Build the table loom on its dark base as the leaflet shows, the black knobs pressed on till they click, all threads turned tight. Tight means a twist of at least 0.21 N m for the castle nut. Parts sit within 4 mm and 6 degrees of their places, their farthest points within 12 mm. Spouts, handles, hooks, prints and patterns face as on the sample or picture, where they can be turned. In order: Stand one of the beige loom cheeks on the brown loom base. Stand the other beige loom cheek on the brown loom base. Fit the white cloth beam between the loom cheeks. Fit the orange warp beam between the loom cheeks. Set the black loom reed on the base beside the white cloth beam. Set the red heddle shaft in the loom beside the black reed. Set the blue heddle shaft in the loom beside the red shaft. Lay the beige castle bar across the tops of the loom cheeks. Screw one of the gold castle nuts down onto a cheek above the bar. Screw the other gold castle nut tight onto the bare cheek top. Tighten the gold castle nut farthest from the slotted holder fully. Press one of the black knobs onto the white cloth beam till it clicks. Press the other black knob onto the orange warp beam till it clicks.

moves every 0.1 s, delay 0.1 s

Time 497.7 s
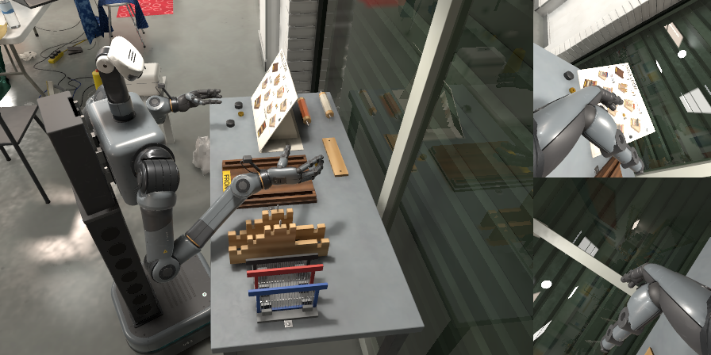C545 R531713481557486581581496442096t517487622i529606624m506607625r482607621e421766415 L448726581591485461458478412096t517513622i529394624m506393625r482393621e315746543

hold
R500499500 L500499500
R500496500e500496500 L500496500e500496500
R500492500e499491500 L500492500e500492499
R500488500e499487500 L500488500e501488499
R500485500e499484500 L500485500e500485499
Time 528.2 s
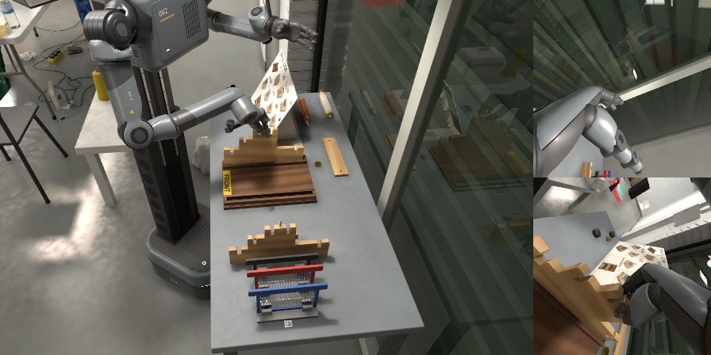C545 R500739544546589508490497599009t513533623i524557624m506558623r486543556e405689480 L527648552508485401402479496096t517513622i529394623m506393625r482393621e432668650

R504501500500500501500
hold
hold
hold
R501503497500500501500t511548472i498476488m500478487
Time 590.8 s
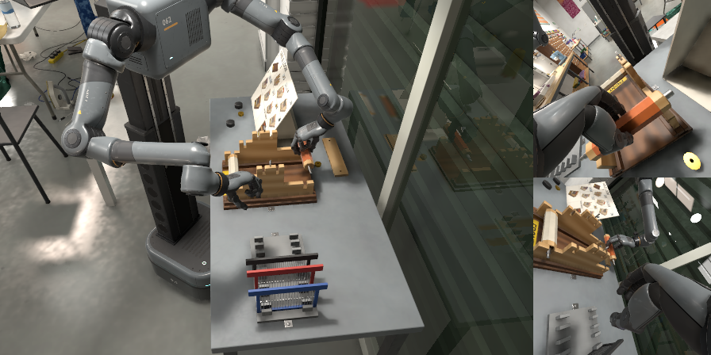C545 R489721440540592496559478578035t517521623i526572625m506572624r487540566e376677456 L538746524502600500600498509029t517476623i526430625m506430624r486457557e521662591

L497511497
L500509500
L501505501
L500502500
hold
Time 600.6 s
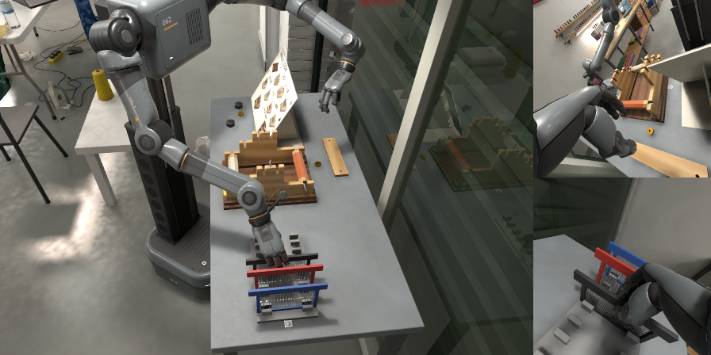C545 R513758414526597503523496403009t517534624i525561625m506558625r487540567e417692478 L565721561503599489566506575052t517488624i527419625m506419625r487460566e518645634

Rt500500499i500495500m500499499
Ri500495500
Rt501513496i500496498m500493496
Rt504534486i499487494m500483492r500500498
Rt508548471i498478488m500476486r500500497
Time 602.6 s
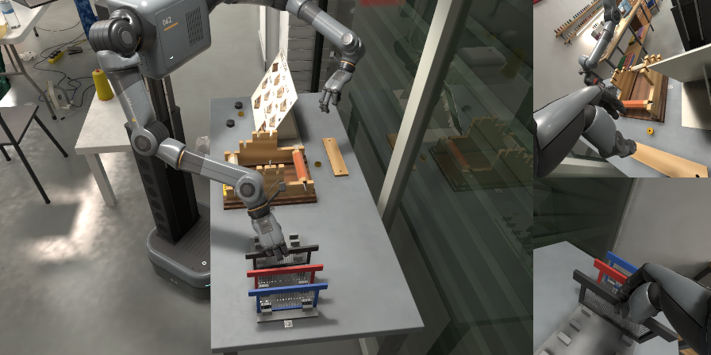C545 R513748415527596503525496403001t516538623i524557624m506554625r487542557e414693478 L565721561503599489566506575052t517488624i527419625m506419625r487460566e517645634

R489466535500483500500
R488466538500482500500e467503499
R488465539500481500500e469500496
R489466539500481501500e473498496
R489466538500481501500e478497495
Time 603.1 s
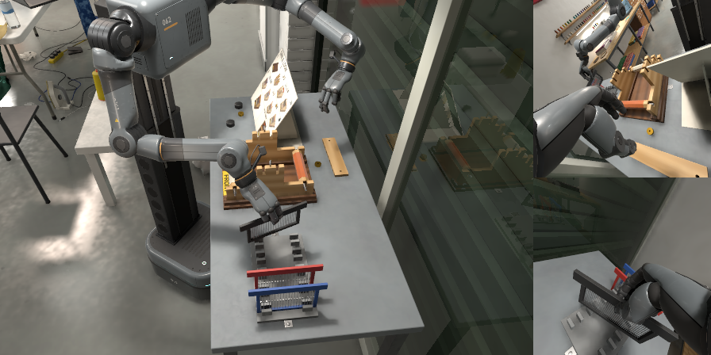C545 R506729436524596511555495417001t516538623i524557624m506554625r487542557e397695479 L565721561503599489566506575052t517488624i527419625m506419625r487460566e518645634

R489466538501481500500e480496493
R489466539501481500500e483495491
R489467539500481501500
R489469540500481501500
R488474542501481500500
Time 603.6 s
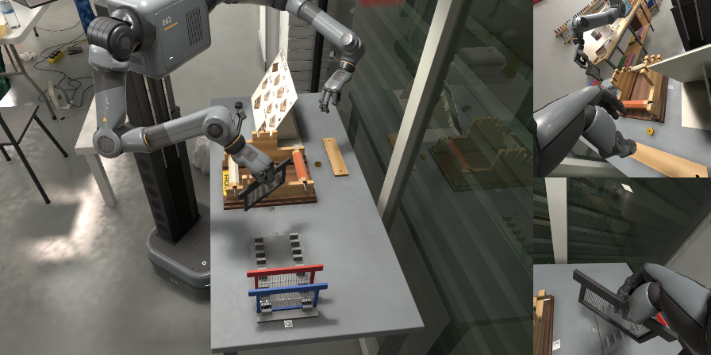C545 R500710457519597518581495441001t516538623i524557624m506554625r487542557e387693476 L565721561503599489566506575052t517488624i527419625m506419625r487460566e518645634

R487482544501481500500m500472480r500501499
R487489547501482501500
R486495549501482501500
R486498550500481500500
R486500551500481500500
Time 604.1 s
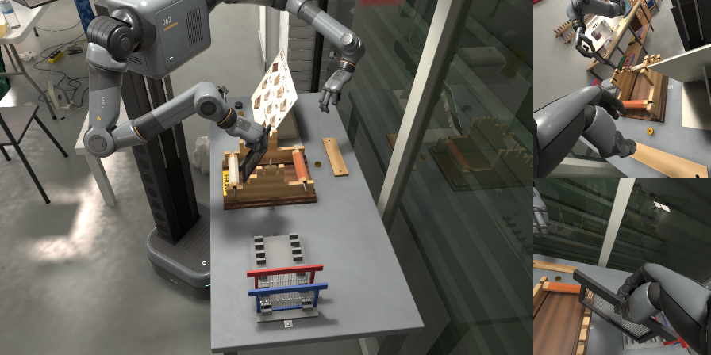C545 R493703483511597523596496473001t516538623i524557624m506554625r486543556e381691474 L565721561503599489566506575052t517488624i527419625m506419625r487460566e518645634

R486502550501481500500
R487508547501481501500
R488515543500482501500
R490525538500482500500
R492533531501483500500
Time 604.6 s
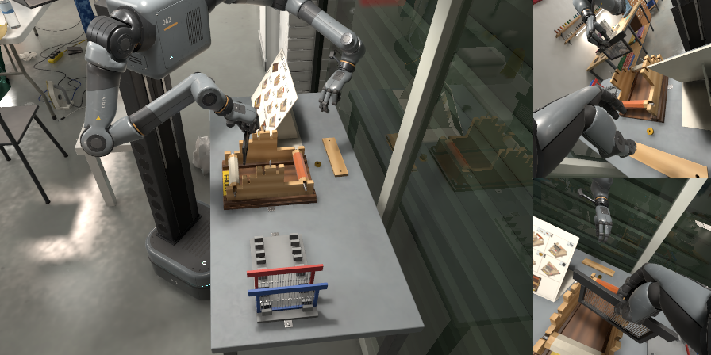C545 R485708509502597525600496508001t516538623i524557624m506554625r486543556e377690474 L565721561503599489566506575052t517488624i527419625m506419625r487460566e518645634

R495531519501489500500
R498523509501495500500
R499516503t510547468m500471479
R499510500500499500500
R499506500
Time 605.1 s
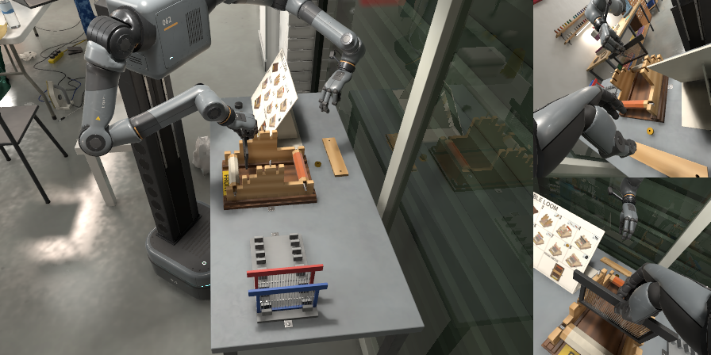C545 R483721517498596526597496522001t516538623i524557624m506554625r486543556e375690475 L565721561503599489566506575052t517488624i527419625m506419625r487460566e518645634

R500502500
hold
hold
R501502500500501499500
R501505499500501498500
R500508499501501498500
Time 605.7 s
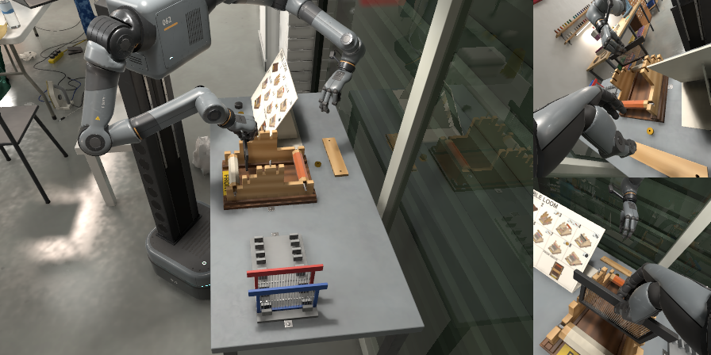C545 R483723517499597526597495522001t516538623i524557624m506554625r486543556e375690475 L565721561503599489566506575052t517488624i527419625m506419625r487460566e517645634

R500512499501501498500
R500517500
R500520500500500499500
R500520500
R500521500
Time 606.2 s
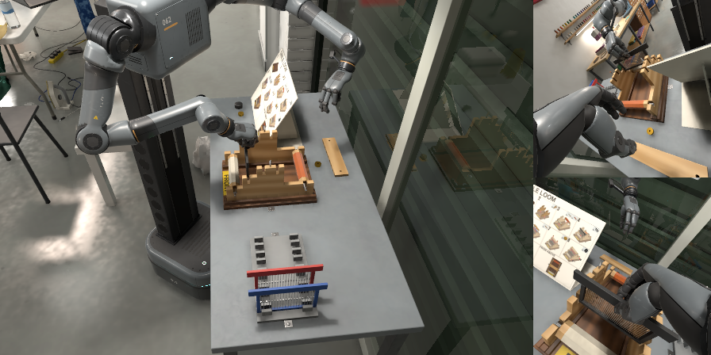C545 R483731516501596527597493521001t516538623i524557624m506554625r486543556e372690477 L565721561503599489566506575052t517488624i527419625m506419625r487460566e518645634

R500521500
R500520500
R500516500
R500510500
R500505500
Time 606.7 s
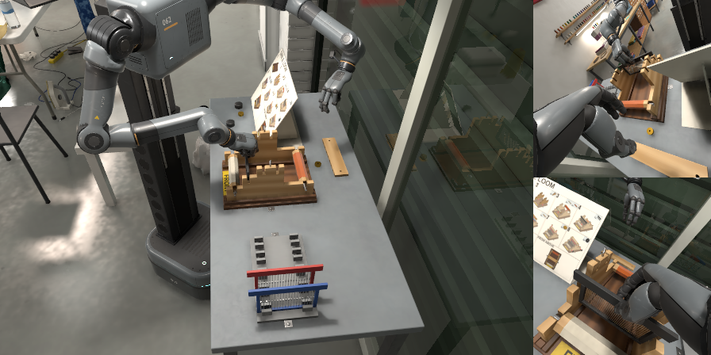C545 R483742516501596527597492521001t516538623i524557624m506554625r486543556e372690478 L565721561503599489566506575052t517488624i527419625m506419625r487460566e518645634

hold
hold
R499500500
Rm500471478
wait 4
R500501500
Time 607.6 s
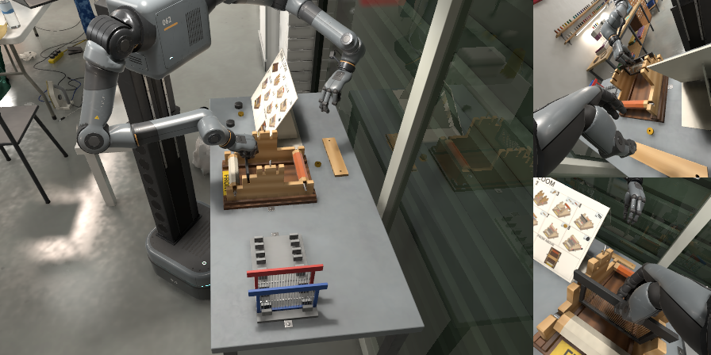C545 R483743516502596527597492521001t516538623i524557624m506554625r486543556e372691479 L565721561503599489566506575052t517488624i527419625m506419625r487460566e518645634

R499502500499499500500
R499503500
R500505499500500500500
R500505500
R500504500
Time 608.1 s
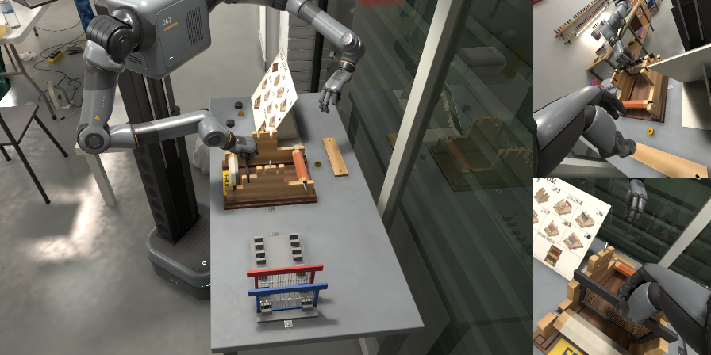C545 R483744516502596527597492522001t517538623i524557624m506554624r486543556e372691479 L565721561503599489566506575052t517488624i527419625m506419625r487460566e518645634

R499503500
hold
hold
R499502500
R499505500
R499508500
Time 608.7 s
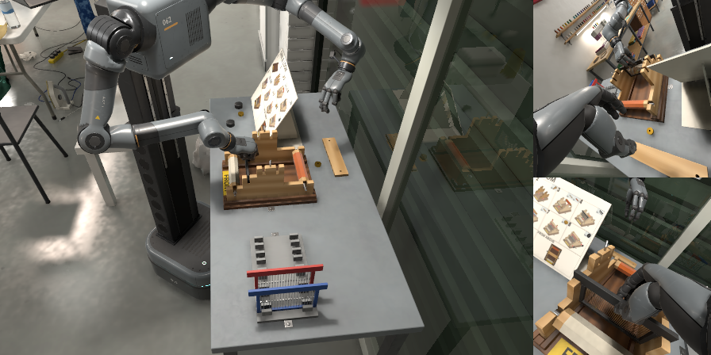C545 R483746516501596526597492522001t517538623i524557624m506554624r486543556e373691479 L565721561503599489566506575052t517488624i527419625m506419625r487460566e517645634

R499509500
R499508500
R499507500t507537479i498479490m500476484
Rt502514495i499493497m500491495
Rt500499500i500501500m500501500
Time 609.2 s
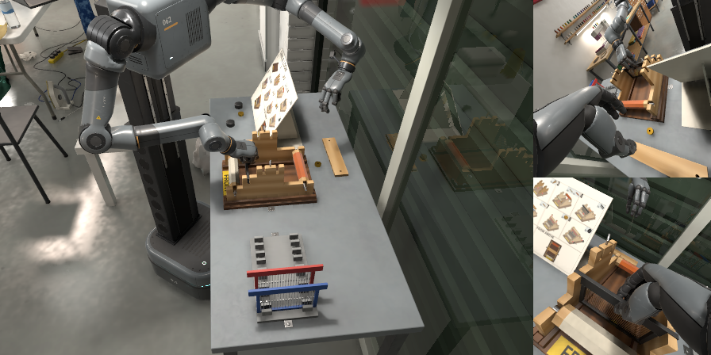C545 R483750516501596526597493522001t517538623i524557624m506554625r486543556e373691479 L565721561503599489566506575052t517488624i527419625m506419625r487460566e517645634

Rt500499500i500501500m500501500
Rt500499500i500501500m500501500
Rt500498499i500501499m500501499
Rt500495499i500505499m500506499r500499502
Rt500489500i501512500m500513499r500499505
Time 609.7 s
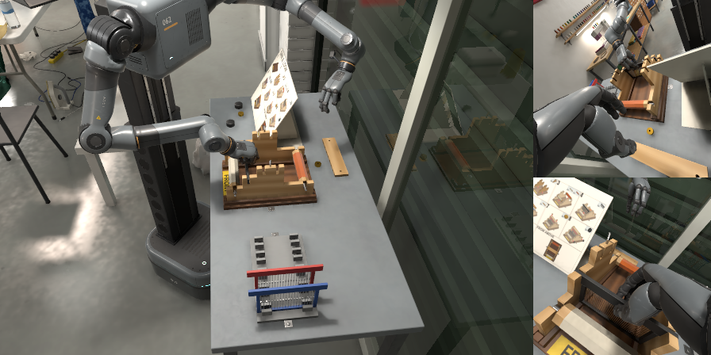C545 R483750516501596526597493522007t517535623i525560625m506557625r486543556e373691479 L565721561503599489566506575052t517488624i527419625m506419625r487460566e518645634

Rt500491501r500499505
Ri500505500m500506500r500499505
Ri500499500r500499505
R500499500r500499505
hold
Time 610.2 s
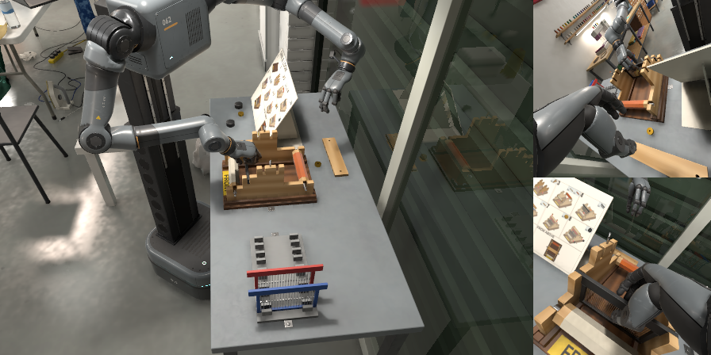C545 R483750516501596526597493522028t517525623i526570624m506569624r487541563e373691479 L565721561503599489566506575052t517488624i527419625m506419625r487460566e518645634

R500498500i500499500
hold
hold
hold
R500491500
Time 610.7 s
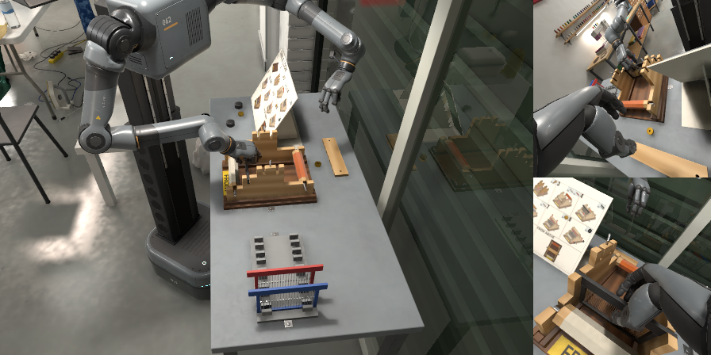C545 R483750516501596526597493522027t517525624i525568624m506569624r487541566e373691479 L565721561503599489566506575052t517488624i527419625m506419625r487460566e518645634

R500482499
R501473495500503500500
R502465490501506500500
R503462481501510499500
R505464471501515499500
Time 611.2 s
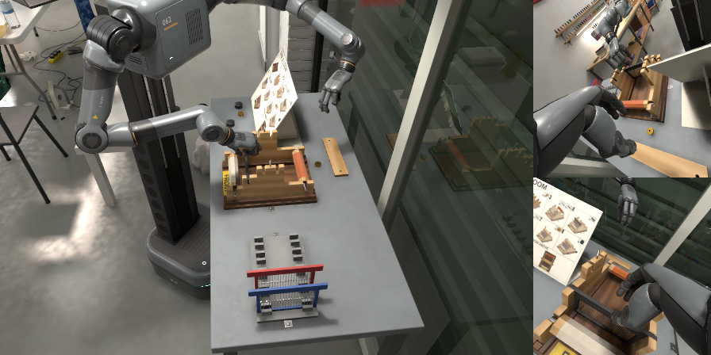C545 R484736513504596527598492515027t517525624i525568624m506569624r487541566e371690479 L565721561503599489566506575052t517488624i527419625m506419625r487460566e518645634

R507472464502517499500
R508481460502517499500
R509490456502518499500
R510497452502518499500
R510500451502517499500
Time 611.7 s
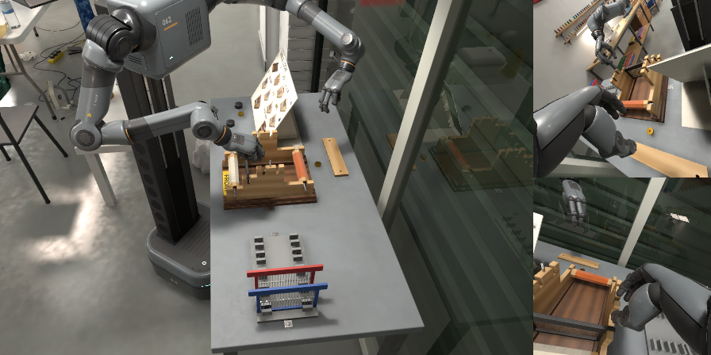C545 R488725494513595528598490486027t517525624i525568624m506569624r487541566e368690481 L565721561503599489566506575052t517488624i527419625m506419625r487460566e518645634

R510500450502517499500
R510500451502518499500
R510501452501518499500
R509502453501517499500
R509503454501517499500
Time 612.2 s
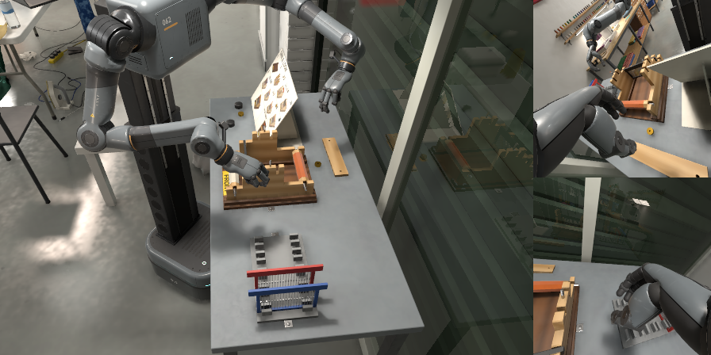C545 R494725464525593525586490451027t517525624i525568624m506569624r487541566e373692482 L565721561503599489566506575052t517488624i527419625m506419625r487460566e518645634

R509506456501516499500
R509508458501515499500
R508509459501515499500
R508509460501515499500
R509509460501515499500
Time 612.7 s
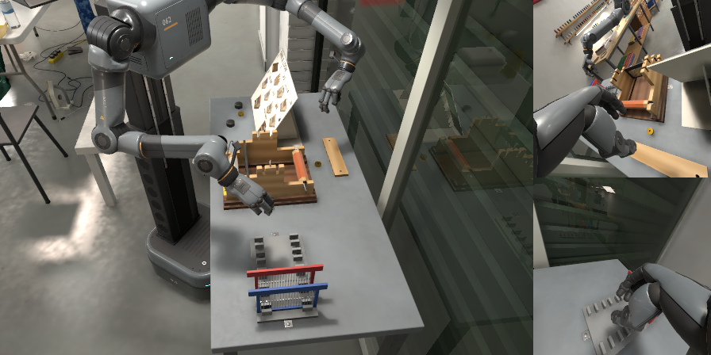C545 R499729439533592520568491427027t517525624i525568624m506569624r487541566e383695483 L565721561503599489566506575052t517488624i527419625m506419625r487460566e517645634

R509509460501515499500
R509509461501515499500
R509509461501515499500
R508509460501515499500
R508509460501515499500
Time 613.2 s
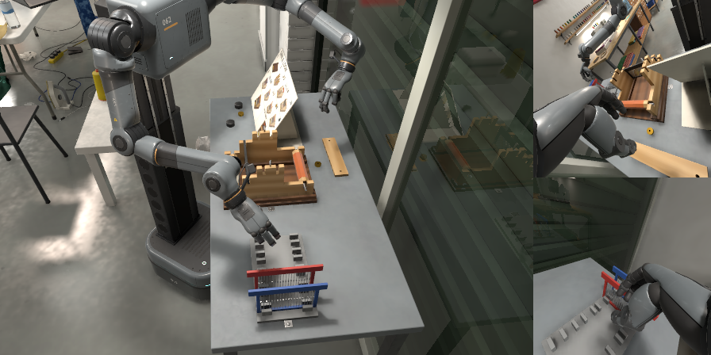C545 R505734417539591512544493411027t517525624i525568624m506569624r487541566e397696482 L565721561503599489566506575052t517488624i527419625m506419625r487460566e517645634

R508509463501514499500
R508508468501513500500
R506505477500509500500
R503502487500505500500
R501501494500503500500
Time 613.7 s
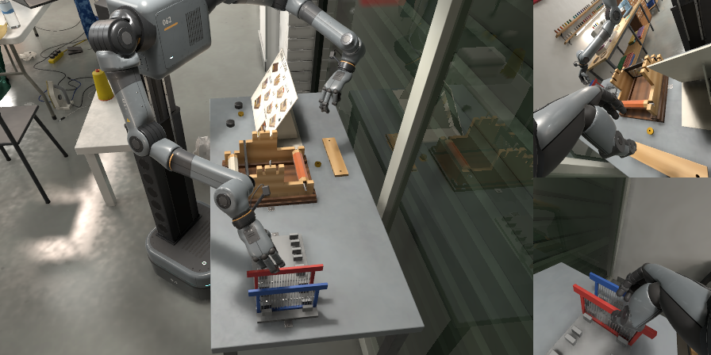C545 R508738400542591506524495403027t517525624i525568624m506569624r487541566e411693478 L565721561503599489566506575052t517488624i527419625m506419625r487460566e517645634

R501500497
hold
hold
hold
R501503500t500501500
R502507500t501513497i500494499m500495499r500500499
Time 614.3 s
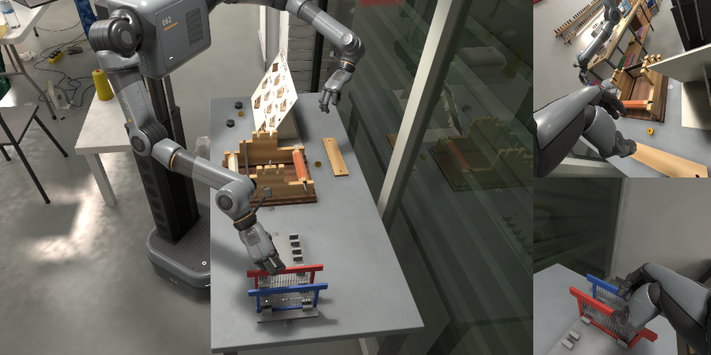C545 R509738399542591505522495403027t517525624i525568624m506569624r487541566e413693477 L565721561503599489566506575052t517488624i527419625m506419625r487460566e517645634

R505512501499500500500t500502500i500498500m500499500r500500501
R508517501t501510498i500495499m500495499r500500499e505497496
R509519501t502522492i499489497m500489496r500500497e504495492
R508518500t500496501i500502501m500500501r500500501e507495494
R506515500r500500502
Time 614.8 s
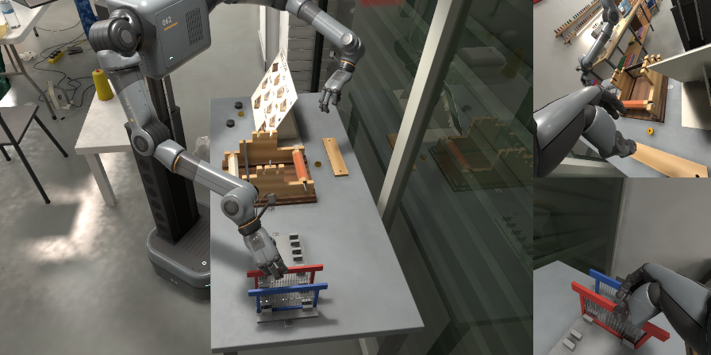C545 R511744399542591504522494403014t517534622i525563624m506565623r487541566e416691475 L565721561503599489566506575052t517488624i527419625m506419625r487460566e517645634

R503514501500500500500t498480506m500506503r500500502
R503507501t499491502
Rt500498500m500501500
hold
Rt500506500i500496500m500496500
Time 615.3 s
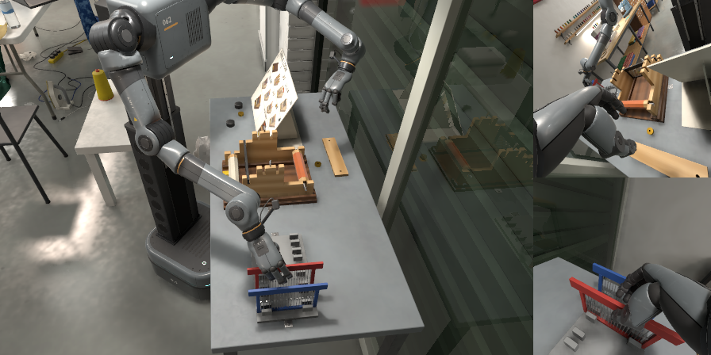C545 R514751399542591504522494403024t517526624i525566625m506566625r487540567e419690475 L565721561503599489566506575052t517488624i527419625m506419625r487460566e517645634

Ri499494500m500495500
Rt500505500i499493500m500494500
Rt500506500i499493500m500494500
Rt500505500i499493500m500494500
Rt500505500i499493500m500494500
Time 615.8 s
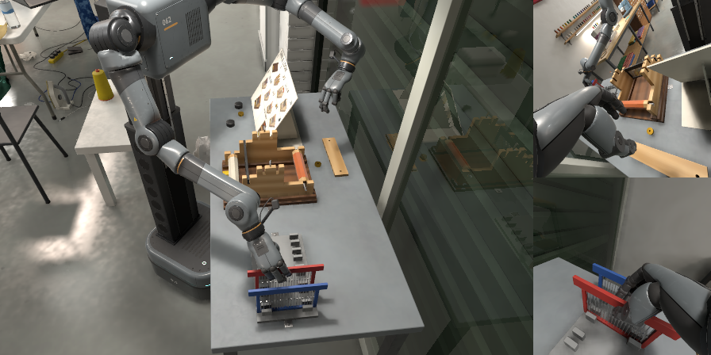C545 R514751399542591504522494403010t517533624i525559625m506560625r487540567e419690475 L565721561503599489566506575052t517488624i527419625m506419625r487460566e517645634

Rt500500499i500498499m500494499
Rt501511497i499492497m500495498
Rt504533485i499482492m500488492r500500497
Rt508548470i498474486m500480486
Rt510551464i498470483m500477484r500500497
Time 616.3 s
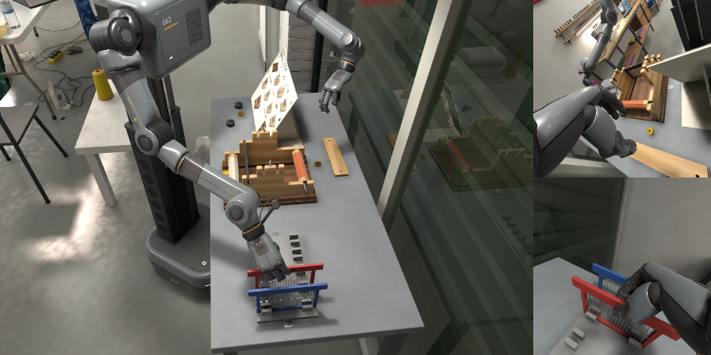C545 R514751399542591504522494403003t516536624i524556625m506554624r487541566e419690475 L565721561503599489566506575052t517488624i527419625m506419625r487460566e518645634

Rt510550465r500500497
Rt510549466r500500497
Ri497469483r500500497
Rr500500497
R500499500
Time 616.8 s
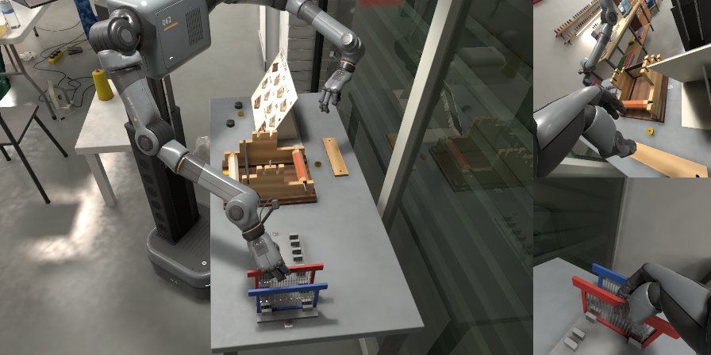C545 R514751399542591503522493403001t516537623i524556625m506554624r487541561e419690475 L565721561503599489566506575052t517488624i527419625m506419625r487460566e518645634

R500495500r500501497
R500489500
R499480500
R499473503500498500500r500501499
R497470514500493500500
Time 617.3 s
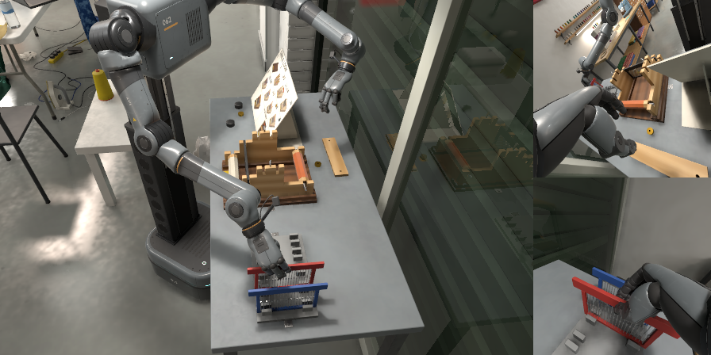C545 R514746399542591503522493403001t516537623i524556625m506554624r487542557e417691475 L565721561503599489566506575052t517488624i527419625m506419625r487460566e518645634

R495469526500488500500
R494469535500485500500
R494469540500483500500
R494469540500483500500e471501496
R495469540501482501500
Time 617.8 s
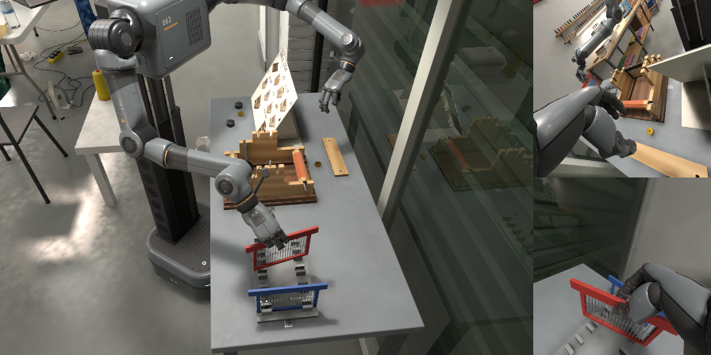C545 R512729414541590512542493410001t516537623i524555625m506554624r486542557e404694477 L565721561503599489566506575052t517488624i527419625m506419625r487460566e518645634

R495469540501482501500
R494469540500482500500
R494469541500482500500
R494469541501482500500
R495469541501482500500
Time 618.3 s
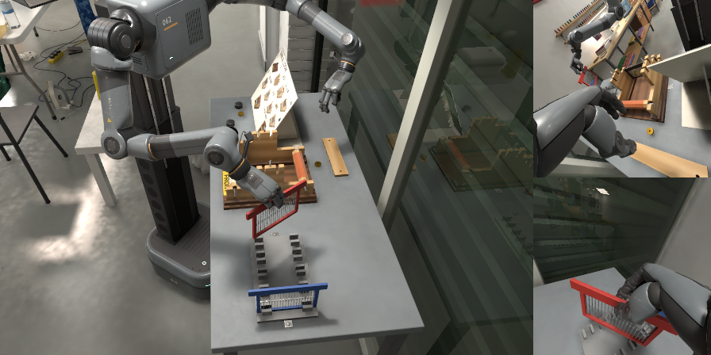C545 R508712436534591524569493428001t516537623i524555625m506554624r486542557e392693473 L565721561503599489566506575052t517488624i527419625m506419625r487460566e518645634

R495471540501483501500
R495475541501483501500
R495480544501482500500
R494487546500482500500
R493493548500483500500
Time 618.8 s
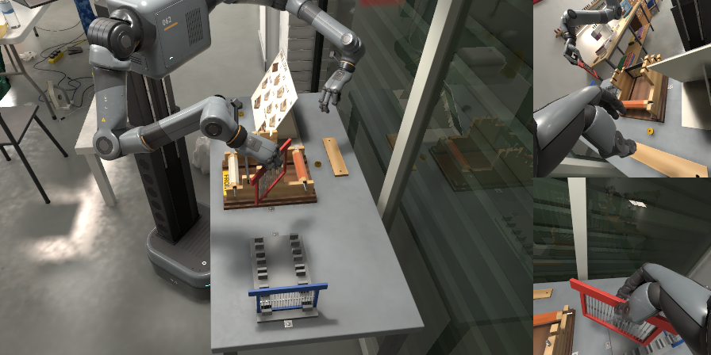C545 R505697460524591535589494455001t516537623i524555625m506554624r486542557e389690469 L565721561503599489566506575052t517488624i527419625m506419625r487460566e518645634

R493497549501483500500
R493500550501483501500
R494500550500483501500
R494500550500482500500
R494501550501482500500
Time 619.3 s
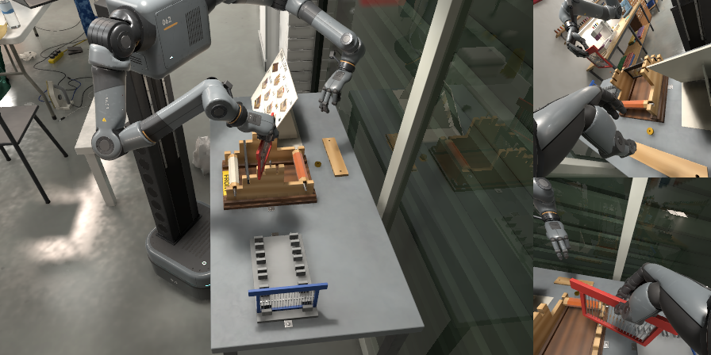C545 R501696488511591540599494486001t516537623i524555625m506554624r486542557e389690469 L565721561503599489566506575052t517488624i527419625m506419625r487460566e518645634

R494503550501483500500
R494507548501484500500
R494511542500485500500
R497514527500490500500
R499514512501496500500
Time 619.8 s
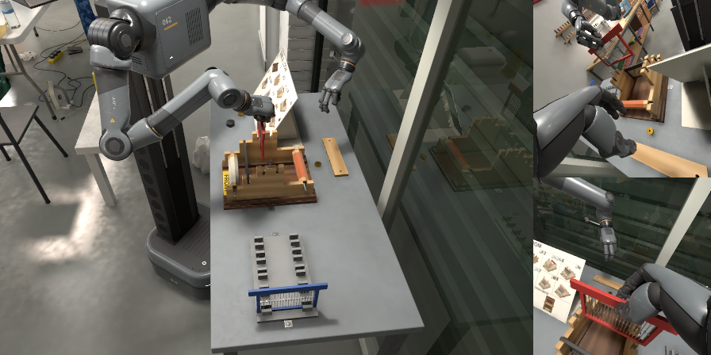C545 R497699514498591542598494518001t516537623i524555625m506554624r486542557e393691470 L565721561503599489566506575052t517488624i527419625m506419625r487460566e518645634

R499512503501499500500
R499509500
R499506499
hold
hold
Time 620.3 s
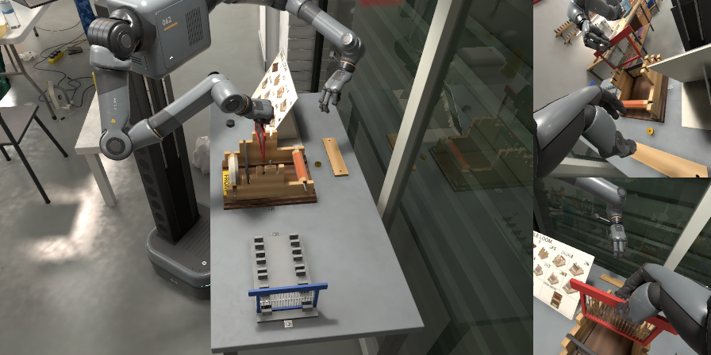C545 R496705518496591542597494522001t516537623i524555625m506554624r486542557e392692472 L565721561503599489566506575052t517488624i527419625m506419625r487460566e518645634

R500500500
hold
R500500500
hold
R500501499501502500500
R500504498502504499500
R500508498502505499500
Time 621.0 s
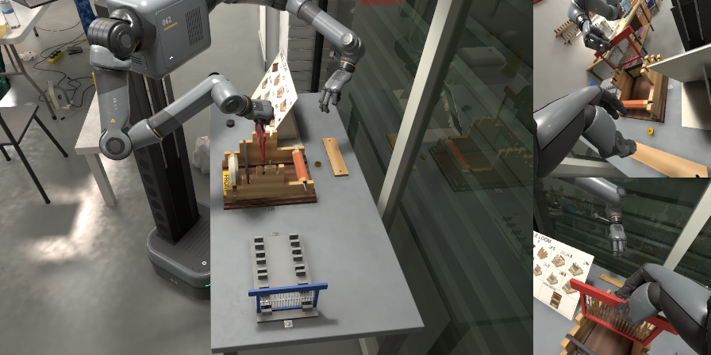C545 R497705517497590543598494520001t516537623i524555625m506554624r486542557e391692472 L565721561503599489566506575052t517488624i527419625m506419625r487460566e518645634

R500513498501504500500t512549466i498469482m500477485
R500518499501502500500
R500521500
R500523500
R500522500
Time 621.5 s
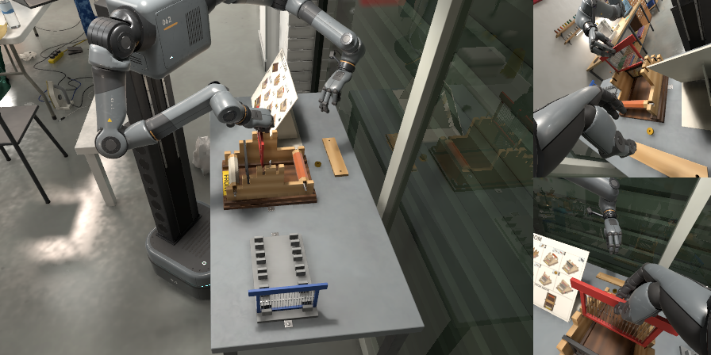C545 R497713517500589545599493515001t517537623i524555625m506554624r486542557e387693475 L565721561503599489566506575052t517488624i527419625m506419625r487460566e518645634

R500522500
R499523500
R499523500
R500521499
R500516499
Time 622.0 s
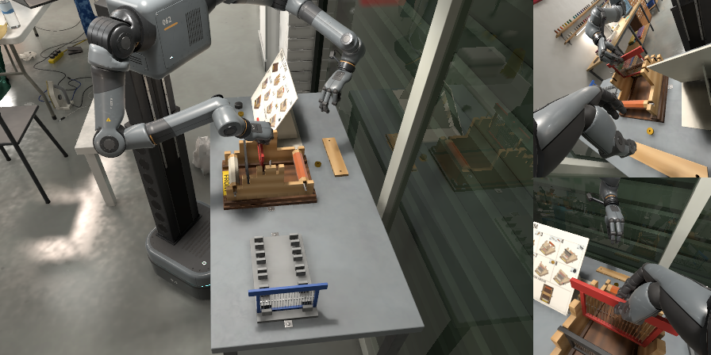C545 R497726517500589545599493515001t517537623i524555625m506554624r486542557e385693477 L565721561503599489566506575052t517488624i527419625m506419625r487460566e518645634

R500511500
R500506500
R500503500
hold
hold
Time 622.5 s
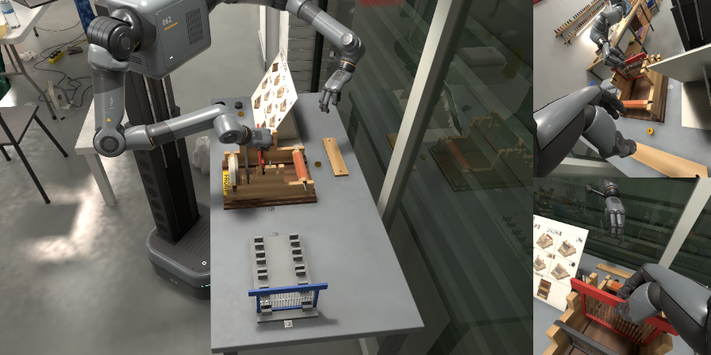C545 R497732517500589545599493515001t517537623i524555625m506554624r486542557e384693477 L565721561503599489566506575052t517488624i527419625m506419625r487460566e518645634

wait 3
R500499501499500500500
R500500501
R500502501499500499500
R500504500
R500505500
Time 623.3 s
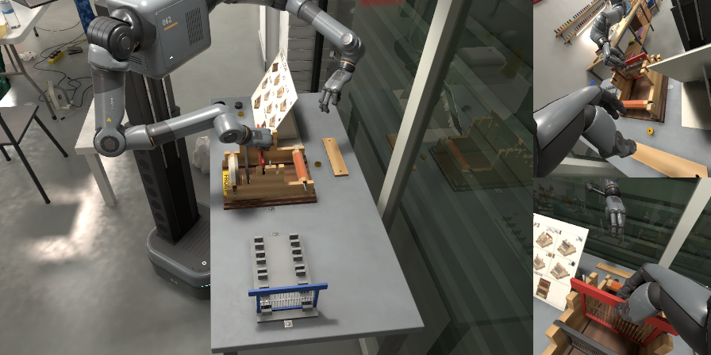C545 R497732517501590544599492515001t517537623i524555625m506554624r486542557e384694478 L565721561503599489566506575052t517488624i527419625m506419625r487460566e518645634

R500505500
R500504500
R499503500
hold
hold
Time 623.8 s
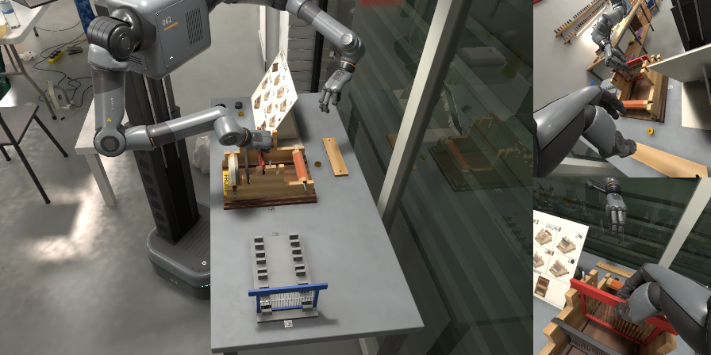C545 R497735517501590544599492515001t517537623i524555625m506554624r486542557e384694478 L565721561503599489566506575052t517488624i527419625m506419625r487460566e518645634

hold
R500503500
R500506500
R500509500e500502504
R499510500e500502504
R499510500e500501502
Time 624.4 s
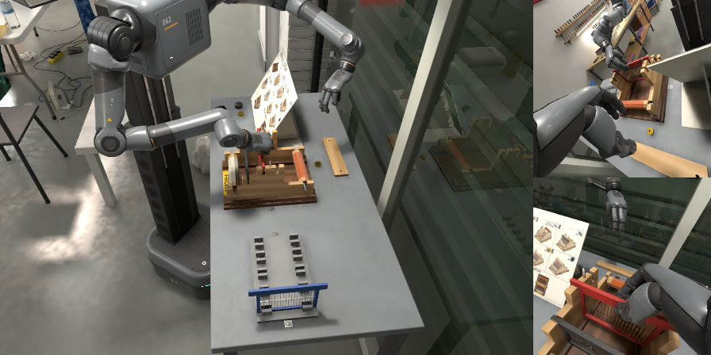C545 R497737517501590544599492515001t517537623i524555625m506554624r486542557e384694479 L565721561503599489566506575052t517488624i527419625m506419625r487460566e517645634

R500508500t508539478i498475487m500482490e500500501
Rt503515495i499491497m500494497e500500501
Rt500499500i500501500m500501500
Rt500499500i500501500
Rt500499499i500501499m500501499
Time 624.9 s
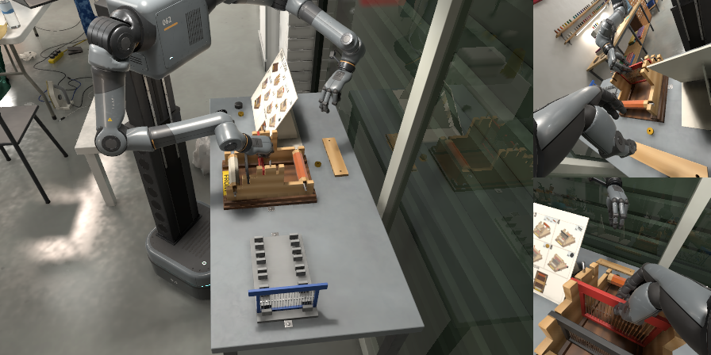C545 R497741517501590544599492515004t517536624i524556626m506555625r486542557e384694480 L565721561503599489566506575052t517488624i527419625m506419625r487460566e518645634

R499500500t500499499i500502499m500502499
Rt500496500i501506500m500505500r500499502
Rt500490500i501512499m500512500r500499505
Ri501510500r500498506
Rt500495500i501505499m500506500r500499506
